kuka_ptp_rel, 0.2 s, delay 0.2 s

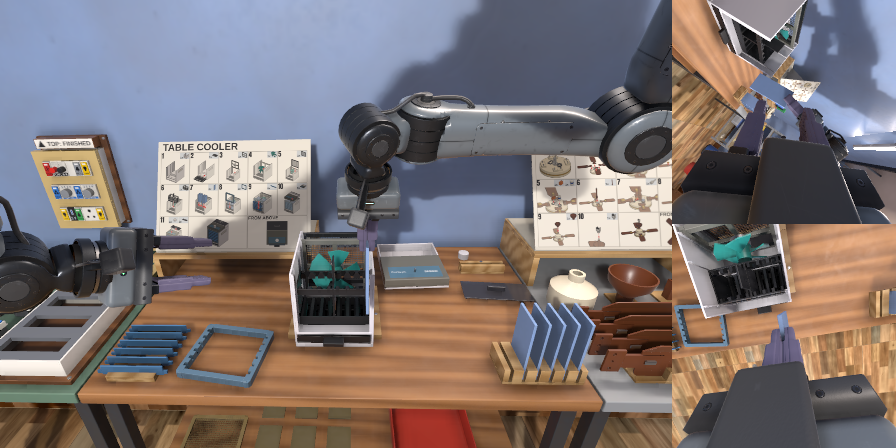R joints 9 11 -52 100 -24 -97 111, 357 -25 288, 24 -17 -96, -59 -81 0, 4. L joints 16 54 -45 77 -49 41 114, 404 246 323, 14 -92 -35, 33 -29 90, 44. Torso joints 772. Base. Camera -100 330 608, 76 -48 -44, -55 -83 -3

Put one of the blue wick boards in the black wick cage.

R: PTP_REL {A1 5.14, A2 -4.73, A3 2.51, A4 -9.07, A5 0.62, A6 2.08, A7 -3.21}
R: GRIP(0.5)
